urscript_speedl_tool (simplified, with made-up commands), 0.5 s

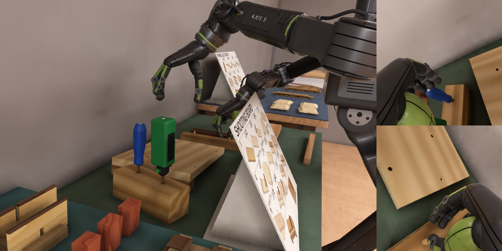R 164 350 1214, 0 100 1, -98 1 -18, 14, tips 14 33 124, 24 62 125, 6 62 125, -10 40 66, -22 39 59. L -13 146 812, 0 100 1, 99 0 -15, 73, tips 15 -3 124, 21 -91 126, 4 -91 125, -12 -91 122, -28 -93 108. Base. Camera 408, 2 26 97, 100 -7 0

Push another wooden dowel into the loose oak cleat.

right: speedl(in_tool([0.003, 0.013, -0.052, 0.03, 0.05, 0.11]), a=5)
right: rq_move(216)
right: set_thumb([0.001, -0.002, 0.002])
right: set_index([0.000, 0.000, 0.000])
right: set_middle([0.000, 0.000, 0.000])
right: set_ring([0.000, 0.000, 0.000])
right: set_little([0.000, 0.000, 0.000])
left: speedl(in_tool([0.014, -0.009, -0.021, -0.04, 0.02, -0.08]), a=5)
left: rq_move(1)
left: set_thumb([0.000, 0.030, -0.002])
left: set_index([0.000, -0.030, -0.002])
left: set_middle([0.000, -0.032, 0.000])
left: set_ring([0.000, -0.032, 0.000])
left: set_little([0.000, -0.019, -0.007])
set_base([0.000, 0.000, 0.000])
